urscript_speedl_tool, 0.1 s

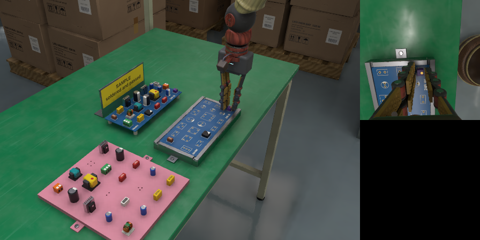R 165 609 909, 0 100 0, 85 0 -53, 19. Camera 659, 1 60 80, 100 -1 0

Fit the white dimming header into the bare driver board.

speedl(in_tool([-0.038, -0.001, -0.064, 0.00, 0.00, 0.00]), a=5)
rq_move(219)
